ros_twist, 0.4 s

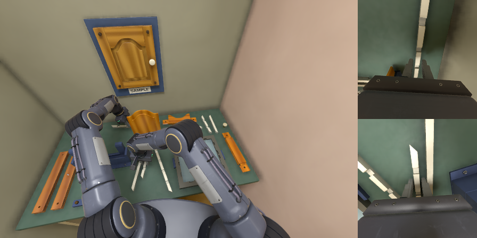R 367 245 15, 0 0 -100, -3 100 0, 22. L 629 431 50, 11 -20 -97, 99 13 8, 23. Base. Camera 53 12 769, 67 7 -74, 11 -99 0

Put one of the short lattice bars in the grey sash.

right_twist: {linear: {x: 0.001, y: 0.000, z: 0.018}, angular: {x: 0.00, y: 0.00, z: 0.00}}
right_gripper: {position: 0.000}
left_twist: {linear: {x: 0.000, y: 0.000, z: 0.000}, angular: {x: 0.00, y: 0.00, z: 0.00}}
left_gripper: {position: 0.023}
cmd_vel: {linear: {x: 0.000, y: 0.000}, angular: {z: 0.000}}
